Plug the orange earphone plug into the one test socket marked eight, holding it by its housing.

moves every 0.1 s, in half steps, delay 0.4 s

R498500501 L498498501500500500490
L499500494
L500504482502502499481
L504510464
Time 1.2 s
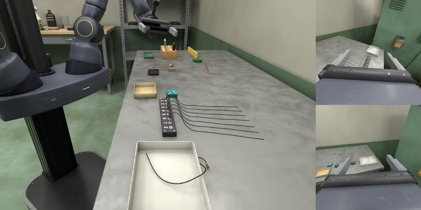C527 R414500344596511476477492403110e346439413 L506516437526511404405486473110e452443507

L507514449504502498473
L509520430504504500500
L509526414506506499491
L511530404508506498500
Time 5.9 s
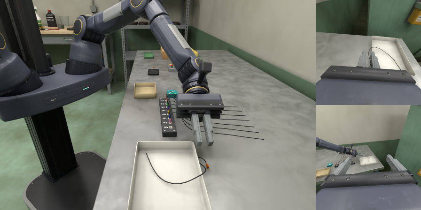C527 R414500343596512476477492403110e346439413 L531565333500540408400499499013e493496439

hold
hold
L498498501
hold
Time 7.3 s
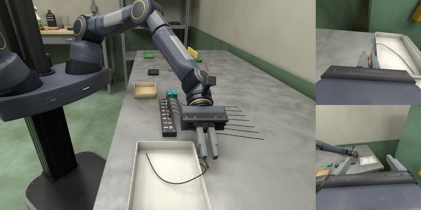C527 R414500344596511476477492403110e346439413 L532571332501540408400500499013e493502437

L499506503
L498506501
hold
hold
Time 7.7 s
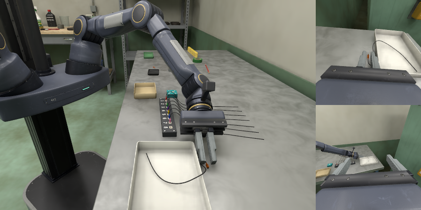C527 R414500344596511476477492403110e346439413 L532574332499540408400500501013e494505436

L499498503
L496496502500500500497
hold
hold
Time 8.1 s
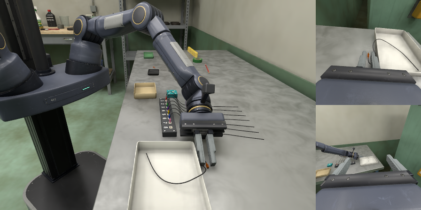C527 R414500344596511476477492403110e346439413 L532575332499540408400500501013e494506436

L499496503500500500497
hold
L499498503500500500497
hold
hold
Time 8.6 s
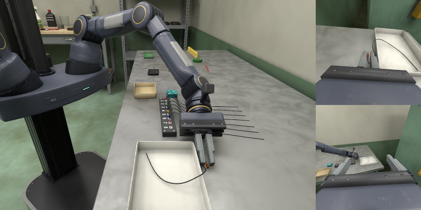C527 R414500344596511476477492403110e346439413 L532575332499540408400500501005e494505437

hold
L498500501
L498502501499500498508
hold
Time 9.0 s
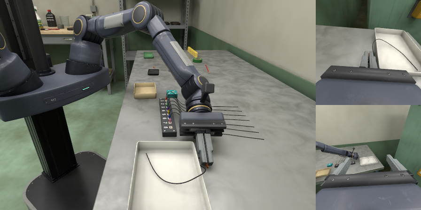C527 R414500344596511476477492403110e346439413 L532575332499540408400500501003e494505437

L499504503
hold
hold
hold
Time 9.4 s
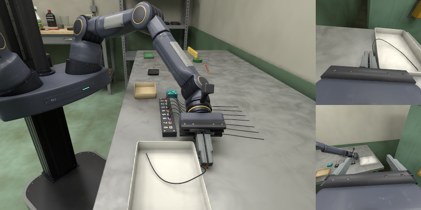C527 R414500344596511476477492403110e346439413 L532575332500540408400500501003e494505437

L499504503503500501508
hold
hold
L499494503500500500505
L497482504502500499500
